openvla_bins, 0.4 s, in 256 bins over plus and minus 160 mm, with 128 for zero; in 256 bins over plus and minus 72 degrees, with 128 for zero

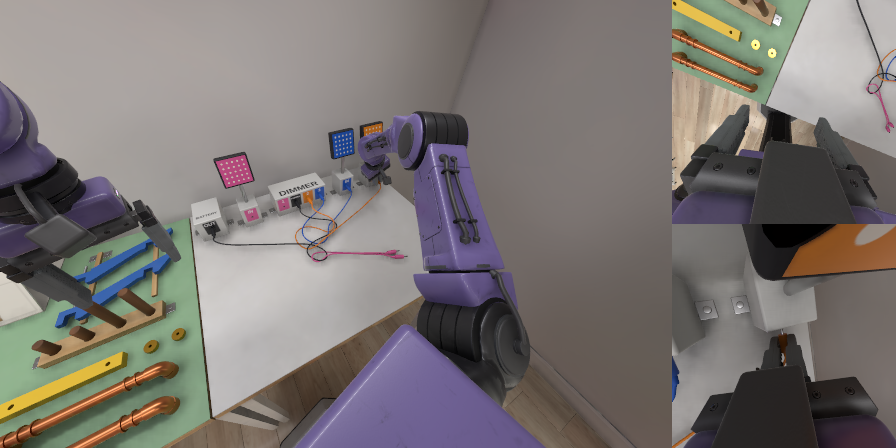R 163 -173 885, 24 31 92, 80 -60 0, 11. L -280 64 304, 0 70 72, 74 -48 47, 94. Base. Head -42 46. Camera 1380, 0 -70 -71

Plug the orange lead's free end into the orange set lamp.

124 123 133 128 128 128 0 128 128 128 128 128 128 255 128 128 128 128 128
